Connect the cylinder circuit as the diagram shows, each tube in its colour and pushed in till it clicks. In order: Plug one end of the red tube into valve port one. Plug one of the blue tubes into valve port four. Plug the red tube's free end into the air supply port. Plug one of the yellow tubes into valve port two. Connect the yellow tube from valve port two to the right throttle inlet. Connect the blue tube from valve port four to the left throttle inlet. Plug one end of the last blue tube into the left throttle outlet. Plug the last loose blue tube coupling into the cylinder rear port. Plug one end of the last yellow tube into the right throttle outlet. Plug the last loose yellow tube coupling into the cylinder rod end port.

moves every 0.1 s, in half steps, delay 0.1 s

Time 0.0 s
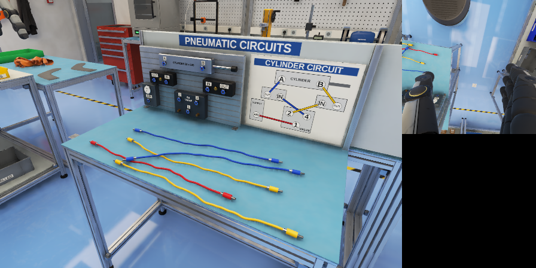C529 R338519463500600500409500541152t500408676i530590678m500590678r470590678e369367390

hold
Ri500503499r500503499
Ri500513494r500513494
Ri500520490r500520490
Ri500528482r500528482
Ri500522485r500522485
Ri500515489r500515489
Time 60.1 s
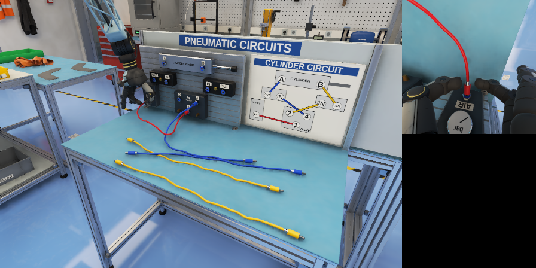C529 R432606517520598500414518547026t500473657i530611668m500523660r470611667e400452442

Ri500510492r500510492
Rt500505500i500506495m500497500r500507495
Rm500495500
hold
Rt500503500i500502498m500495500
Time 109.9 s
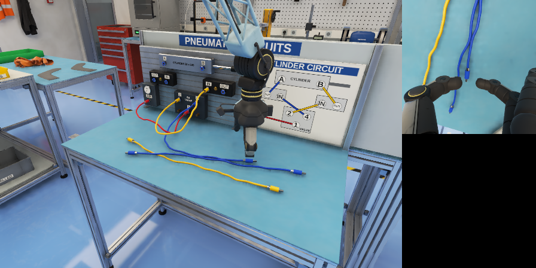C529 R538607414503600500508500600027t500474658i530625657m500524660r470625657e472449376

R499534502
R500518507
R502508516
R503500521
R502502516
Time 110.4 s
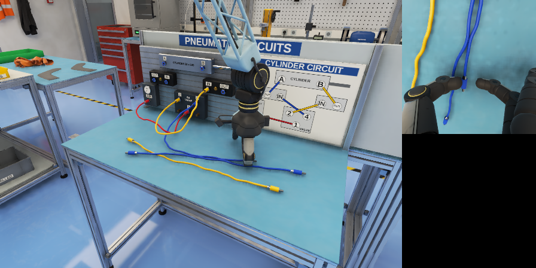C529 R538615416504600500507500600027t500474658i530625657m500524660r470625657e473455379

R502510508
R499518502
R499516502
R500510500
hold
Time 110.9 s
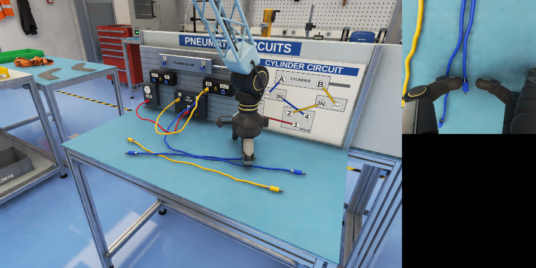C529 R538617418505600499507500600026t500474658i530625657m500524660r470625657e473458381

R500508500m500500501
hold
Rt500501501
hold
R500508500502496501500t500503501m500497501
R498508499502488501500t500505501m500496501
R499508497500482500500m500496501
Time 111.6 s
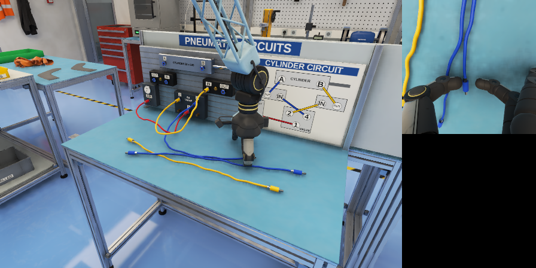C529 R538617418504600499505500600024t500475657i530625657m500522659r470625657e473458381

R499508497500478500500m500496501
R500508500503482499500t500503501m500496501
Rm500496501
Rt500503500m500496500
Rt500503500m500495500
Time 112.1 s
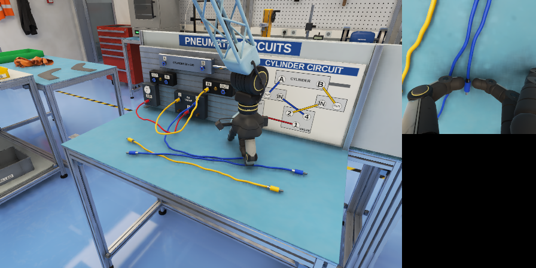C529 R538617418505600500493500600013t500479658i530625657m500516660r470625657e474458378

Rt500504500
R500508500t500499501m500499501
Rt500508496i500498502m500487493r500498502
Rt500517490i500495505m500473482r500495504
Rt500524484i500491507m500465471r500491507
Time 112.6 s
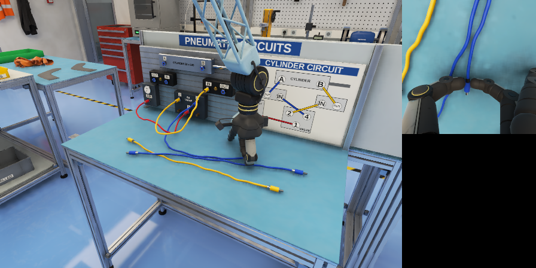C529 R538617418505600500493500600007t500481657i530624658m500511659r470624658e475458378

Rt500524485i500491507m500467473r500492507
Rm500467474r500492506
Rt500524486i500492506r500492506
R498504499497500501500m500466473r500492506
R497486498t500524485i500492506r500492506
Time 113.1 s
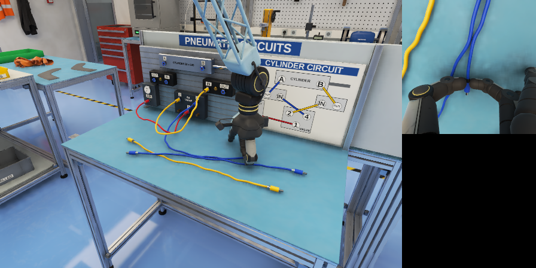C529 R538617418505600502493498600004t500483656i530619661m500510658r470616664e475458377

R494464498
R482436498497496501500t500524484i500492506m500464471r500492505
R466416501498492499500i500492505r500495503
R450400500498484499500i500492505r500496503
R437394502498474499500i500492505r500495503
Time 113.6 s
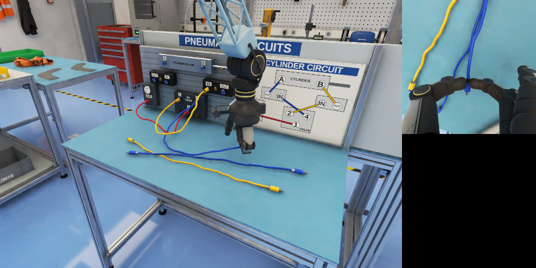C529 R534604418505600501489500599004t500483657i530608669m500511659r470606671e471447376

R429394506500466500500i500492505m500464471r500496502
R422400513500460500500i500493504r500500499
R412412529500456500500r500499500
R404426547501452498500r500497501
R401444564501450498500i500498500r500494503
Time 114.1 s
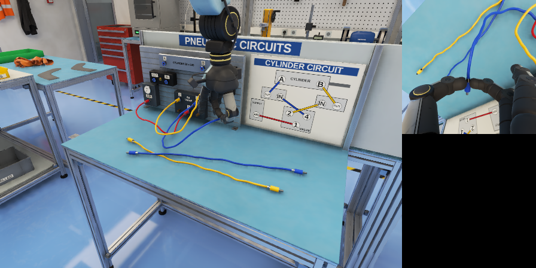C529 R514579422506600503458500591004t500483657i530599675m500511659r470603673e458422371

R401458571501450498500
R401470579500450500500i500498501r500495502
R402476584500452500500i500498501
R405484586502454501500
R406490589503460499500
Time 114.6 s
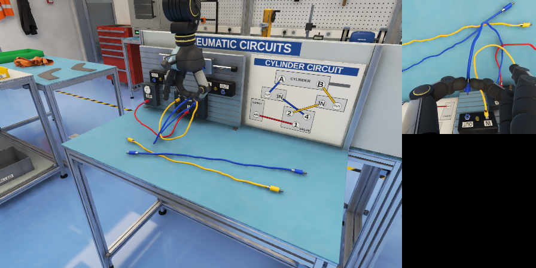C529 R489570441506600507423501564004t500483657i530596676m500511659r470595676e447411375

R408496590503466499500
R408496593502472501500
R410498594502482501500
R413500593502492501500
R412506598
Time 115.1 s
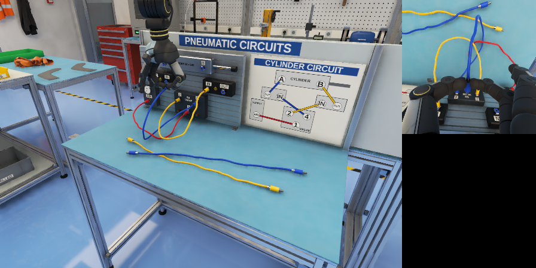C529 R467569464505599509410500544004t500483657i530595676m500511659r470595676e440412387

R418510600
R437518597
R457524591
R490534577
R516538563
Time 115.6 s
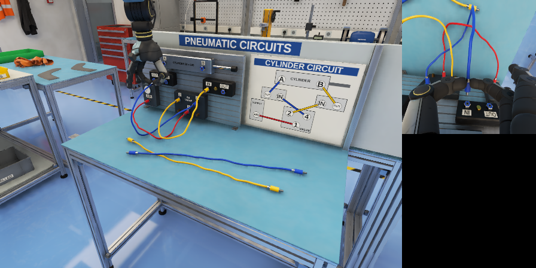C529 R450573489504599509410500544004t500484657i530595676m500511659r470595676e431418404

R530530549
R526514541
R512502525
R503500509
hold
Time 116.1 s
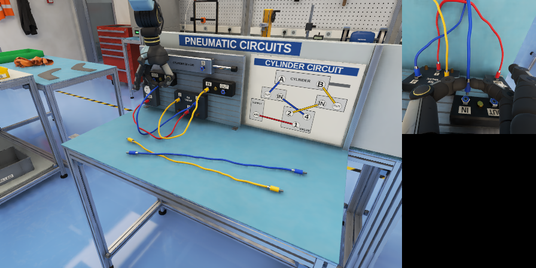C529 R455578499504599509410500544004t500484657i530595676m500511659r470595676e434429412

hold
R505494503
R509490508
R510492511
R506498509
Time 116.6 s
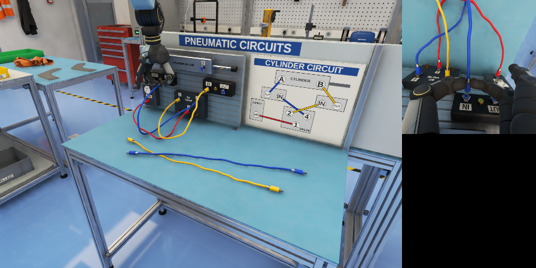C529 R457577500504599510410500543004t500484657i530595676m500511659r470595676e434429411

R505504508
R503506507
R505506508
R505502508
R507500512
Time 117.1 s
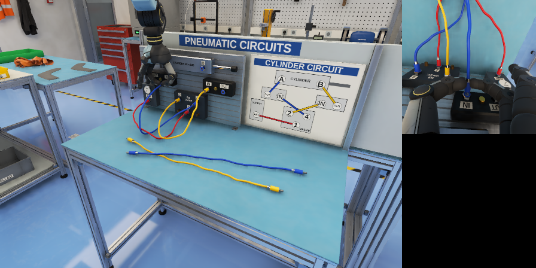C529 R458578502504599510410500543004t500484657i530595676m500511659r470595676e435431413

R507498514
R509498515
R507498512
R505498508
R502498504
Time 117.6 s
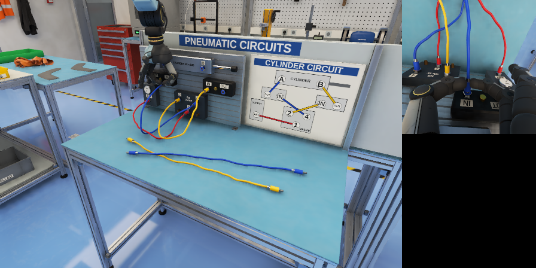C529 R458578503504599510410500544004t500484657i530595676m500511659r470595676e435433413

R501498503
hold
hold
R500498500t500513493m500479488
Rt500500499m500499500
R499500497t500499500
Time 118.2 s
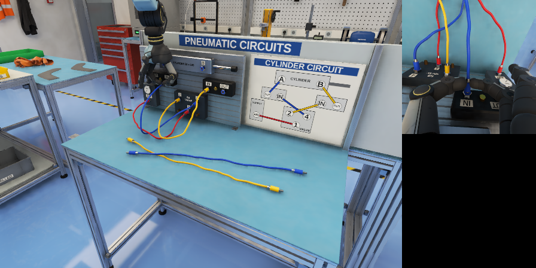C529 R458578503504599510410500544005t500483657i530595676m500511660r470595676e435432413

Rm500500499
R500500500t500500499
R498500499498498499500t500499499m500500499
R496504495t500495499i500502499m500504499r500502499
R495506490500496500500t500493500i500515492m500509499r500515492
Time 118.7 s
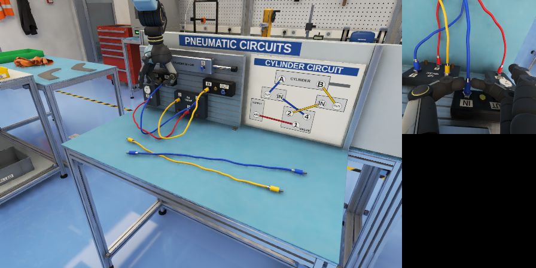C529 R458578503505599509410500543009t500481657i530595676m500513660r470595676e435432413

R497506491t500493501i500517491m500509500r500517491
Rt500497501i500516490m500505501r500516490
Rt500501501i500516489m500501501r500515489
Ri500513490r500513490
Ri500510492r500509493
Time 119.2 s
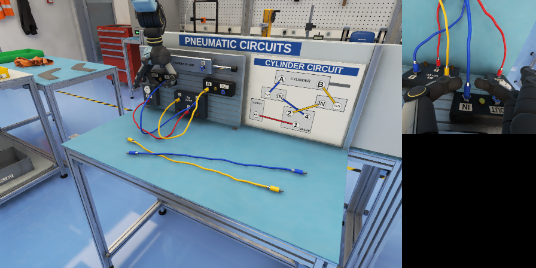C529 R458579502504599510409500542022t500475657i530618663m500521660r470616663e435432413

Rt500505500i500504496m500497500r500506495
Rt500505500m500495500
Rm500495500
Rt500504500m500495500
Rt500503500m500495500
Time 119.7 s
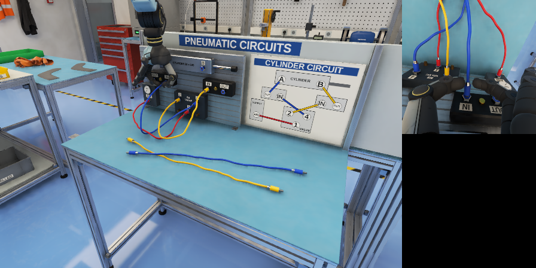C529 R458579502504599510409500542013t500480658i530620661m500516660r470624657e435432413

Rt500498500m500495500
Rm500495500
Rt500500499m500499499
Rt500508496i500502498m500489493r500497503
R500500500t500513493i500498502m500483488r500493505
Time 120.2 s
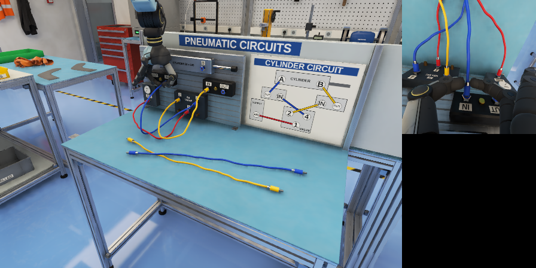C529 R458579502504599510409500542008t500480658i530620661m500512660r470624657e435432413

Rt500512494i500494505r500493506
Rt500512495i500493506m500484491r500492506
Rt500512494i500492506m500482489r500492506
Rt500515492m500478486r500492505
Rt500517490i500495503m500474482r500492505
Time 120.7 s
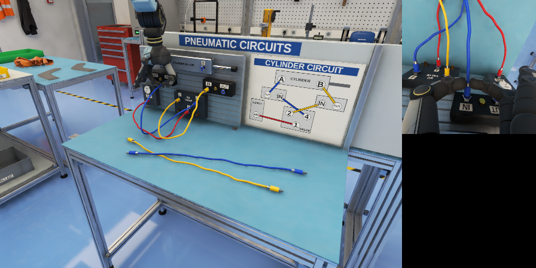C529 R458579501504599510409500542003t500484657i530612668m500510659r470613665e435432413

R498498503t500520488i500497502m500471479r500492505
R501496510t500522486m500468475r500492505
R506498520t500524484i500497502m500466472r500492504
R513498532i500497502r500492504
R517498540i500498501r500493504
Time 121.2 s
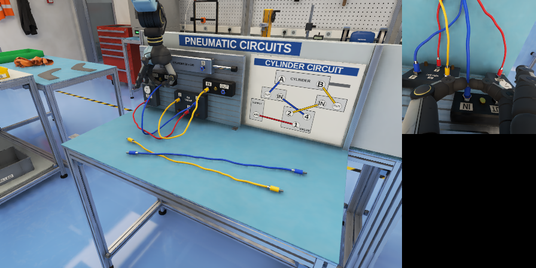C529 R458579502504599509409500542001t500485656i530607671m500509658r470602672e435432413

R519496544
Rm500465472r500496502
R514498530t500523485i500498501
R505498515
R500498507i500497502
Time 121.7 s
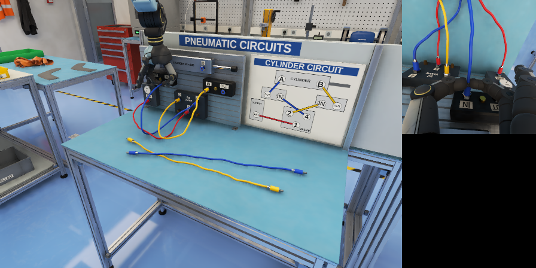C529 R458579503505599510410500543001t500485656i530605672m500510658r470595676e435433414

R497500501
R497500498
R495500497
R493500496i500501499
hold
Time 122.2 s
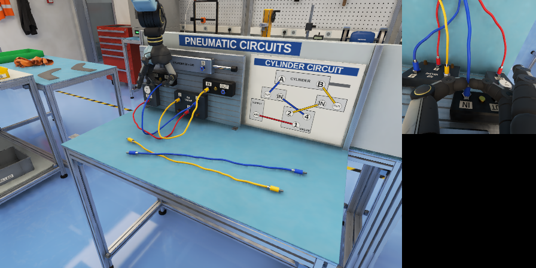C529 R458578503505599510409500542001t500485656i530602674m500509659r470595676e435432413

hold
Ri500498501
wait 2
R495500497i500498501
R497500498t500516490i500505497m500475482r500508497
Rt500501498i500514491m500496495r500520489
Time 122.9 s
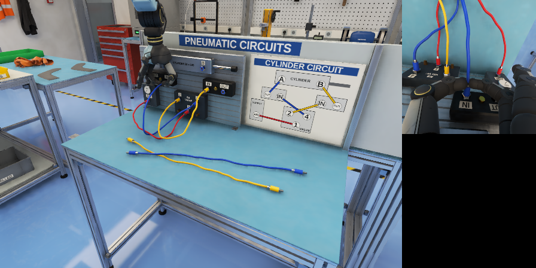C529 R458578503504599510409500542001t500485657i530601674m500509659r470595676e435432413

R497500501t500491501i500516489m500512501r500523486
Rt500489501i500515489m500515501r500518488
R497496498t500489502i500513490m500516502r500514489
R495478490t500493501m500508501
R489458476500498500500t500498500m500502500
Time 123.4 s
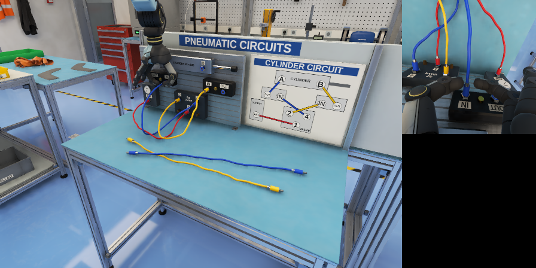C529 R457578503504599510409500542023t500476658i530620661m500522660r470620661e434432413

R475456450500490500500m500499500
R462470423497478501500t500501500
R462492408497462501500
R470506407497448501500
R480514413496440502500
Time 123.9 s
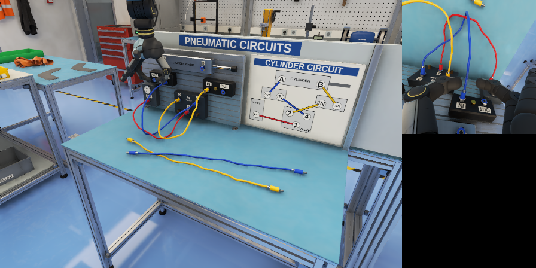C529 R451571489503599510404500528027t500474657i530625657m500524660r470625657e433419403

R484516422494438501500
R485516431494440501500
R486516434496440499500
R489516436496440499500
R490516439496440499500
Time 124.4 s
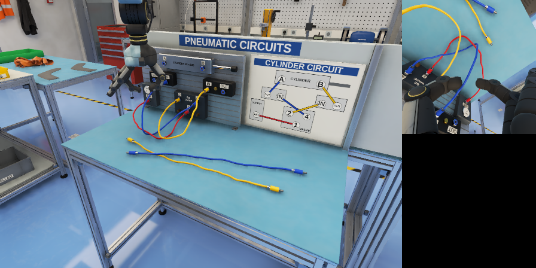C529 R446575469499600507403501475026t500474658i530625657m500524660r470625657e442417391

R489516440497440501500
R489518440497442501500
R488520437497442498500
R488520437497440498500
R488522435497440498500
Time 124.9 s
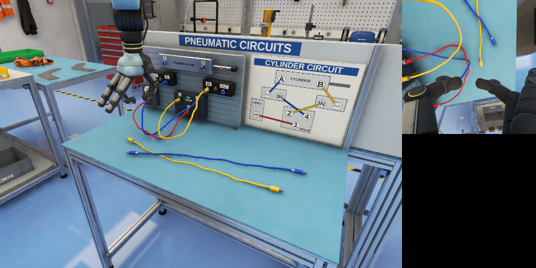C529 R443579454497600503429500430026t500474658i530625657m500524660r470625657e449418383

R488524430497442498500
R485530424499442497500
R482532421499444497500
R484532422499454497500
R489528433499468497500e502500494
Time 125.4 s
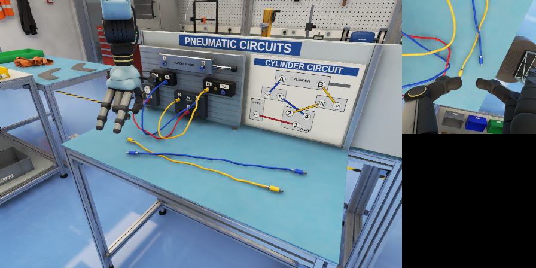C529 R440586435499600501474500404026t500474658i530625657m500524660r470625657e452418377

R492518457498484499500e502502497
hold
hold
hold
hold
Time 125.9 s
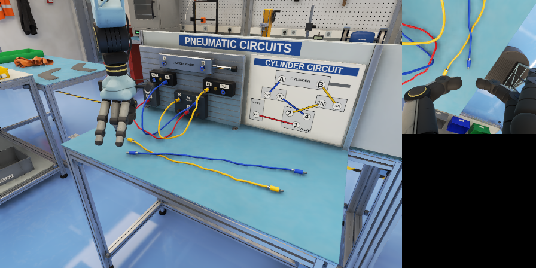C529 R438590426500600500488500401026t500474658i530625657m500524660r470625657e452417376

R506532499501500503500
R513566499501498503500
R516590498501498506500
R516590498501498506500
R509584497
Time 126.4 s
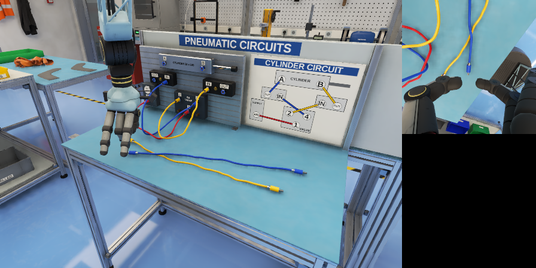C529 R440601426498600500489500401026t500474658i530625657m500524660r470625657e457426381

R506572499e516558537
R499554502500500500500e508544532
R500538500
R500520500
hold
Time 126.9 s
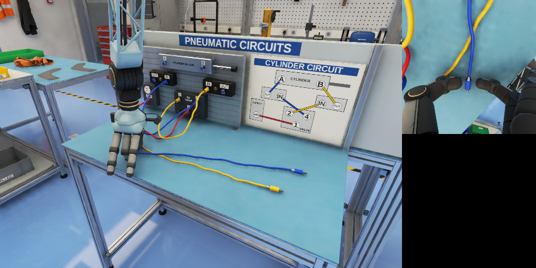C529 R441617426495600500490500401026t500474657i530625657m500524659r470625657e461440389

Rt500502500i500499501m500496500r500498502
Rt500506498i500496504m500490496r500494505
Rt500510496i500492507m500484493r500493506
Rt500509497i500491507m500487495r500492506
Rt500496503i500502498m500509505r500505496
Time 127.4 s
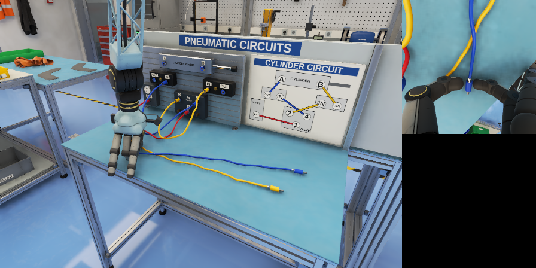C529 R441618426496600501490501401013t500478655i530622660m500515656r470620661e461440389

Rt500493504i500501499m500514507
Rt500492504i500504496m500515506
Rt500492504i500504497
Rt500493504m500508504
Rt500498503i500501499m500505503
